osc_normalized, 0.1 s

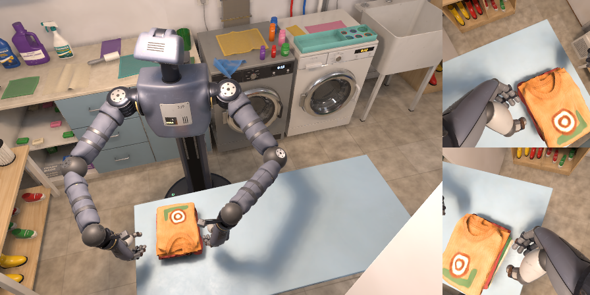R 564 -154 143, -69 35 -64, 71 14 -69, 33, tips 14 23 124, 21 71 125, 4 71 125, -13 71 122, -27 73 109. L 539 98 144, -60 -48 -64, -73 0 69, 33, tips 15 -23 124, 21 -71 126, 4 -71 125, -13 -71 122, -28 -73 109. Base. Camera 1072 203 1237, -66 -2 -75, 4 100 -6

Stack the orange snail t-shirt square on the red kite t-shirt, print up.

[-0.011, -0.019, 0.036, 0.004, -0.046, 0.000, 0.30, 0.000, 0.000, 0.000, 0.000, 0.000, 0.000, 0.000, 0.000, 0.000, 0.000, 0.000, 0.000, 0.000, 0.000, 0.000, -0.012, 0.015, 0.033, 0.004, -0.052, 0.000, 0.32, 0.000, 0.000, 0.000, 0.000, 0.000, 0.000, 0.000, 0.000, 0.000, 0.000, 0.000, 0.000, 0.000, 0.000, 0.000, 0.000, 0.000, 0.000]
